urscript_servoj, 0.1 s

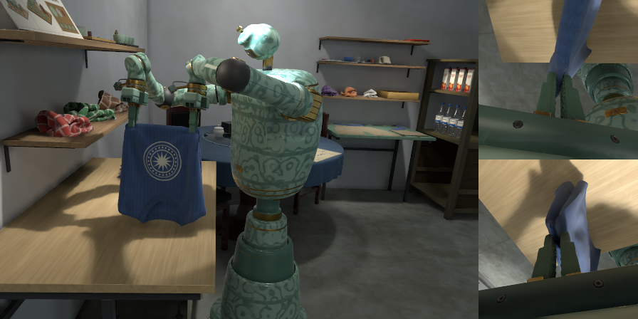R joints 83 24 -55 89 127 -137 -29, 530 -113 1164, 15 16 -98, -65 -73 -22, 8. L joints 111 15 -88 114 144 -124 100, 359 39 1163, 14 16 -98, -65 -73 -21, 8. Torso joints 391. Base. Camera 815 1195 1397, -47 -84 -26, -88 47 5
servoj([1.4548, 0.4210, -0.9572, 1.5569, 2.2104, -2.3860, -0.5092]) # right
rq_move(237) # right
servoj([1.9418, 0.2653, -1.5294, 1.9827, 2.5124, -2.1665, 1.7408]) # left
rq_move(237) # left
set_torso([0.391])
set_base([0.000, 0.000, 0.0000])

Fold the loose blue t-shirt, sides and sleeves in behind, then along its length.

servoj([1.4686, 0.4573, -0.9299, 1.6227, 2.2246, -2.3838, -0.4120]) # right
rq_move(242) # right
servoj([1.9936, 0.2687, -1.5236, 1.9819, 2.5482, -2.2139, 1.6923]) # left
rq_move(243) # left
set_torso([0.387])
